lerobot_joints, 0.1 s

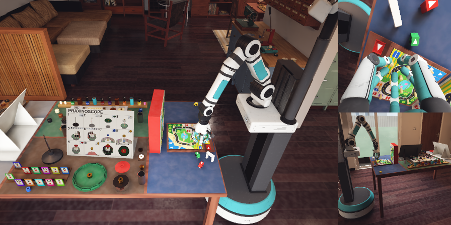R joints -22 27 129 0 23 49, 434 151 850, 2 1 -100, 89 -46 1, 30, tips 0 -23 146, 21 -7 146, 14 18 147, -13 18 146, -22 -7 146. Torso joints 689. Base. Camera 680 1213 1880, -3 -80 -60, -100 2 2
{"j1.pos": -21.8, "j2.pos": 26.8, "j3.pos": 128.6, "j4.pos": 0.3, "j5.pos": 23.5, "j6.pos": 48.7, "grip.pos": 19, "thumb_x.pos": 0.0, "thumb_y.pos": -23.4, "thumb_z.pos": 146.5, "index_x.pos": 21.5, "index_y.pos": -6.6, "index_z.pos": 146.4, "middle_x.pos": 13.5, "middle_y.pos": 18.2, "middle_z.pos": 146.5, "ring_x.pos": -13.4, "ring_y.pos": 18.2, "ring_z.pos": 146.0, "little_x.pos": -21.6, "little_y.pos": -6.7, "little_z.pos": 146.2, "t1.pos": 689.3, "forward.pos": 0.0, "left.pos": 0.0, "turn_left.pos": 0.0}

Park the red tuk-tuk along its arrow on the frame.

{"j1.pos": -26.0, "j2.pos": 27.2, "j3.pos": 125.8, "j4.pos": -0.3, "j5.pos": 26.6, "j6.pos": 72.4, "grip.pos": 26, "thumb_x.pos": 0.0, "thumb_y.pos": -27.5, "thumb_z.pos": 146.5, "index_x.pos": 27.6, "index_y.pos": -8.7, "index_z.pos": 146.4, "middle_x.pos": 16.5, "middle_y.pos": 22.0, "middle_z.pos": 146.7, "ring_x.pos": -15.9, "ring_y.pos": 21.9, "ring_z.pos": 146.2, "little_x.pos": -26.9, "little_y.pos": -8.8, "little_z.pos": 146.2, "t1.pos": 689.2, "forward.pos": 0.0, "left.pos": 0.0, "turn_left.pos": 0.0}
